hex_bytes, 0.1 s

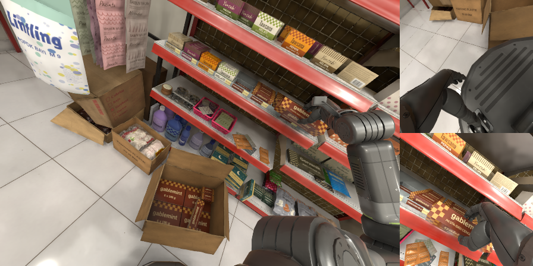R 493 206 416, 16 85 50, 41 -52 75, 38, tips 15 22 124, 23 75 125, 6 75 125, -10 43 56, -22 42 51. L -61 744 -223, 34 93 -16, 44 -31 -85, 96, tips 15 12 123, 21 -106 124, 4 -106 125, -13 -107 122, -28 -104 102. Base. Head -48 29. Camera 1048, 25 70 67, 94 -34 0

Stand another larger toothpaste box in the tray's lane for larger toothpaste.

7FE86D8458017FA80EC2E800800800800800800800800800800800800800800800800800800800800800000800800800800800800800800800800800800800800800800800800800800
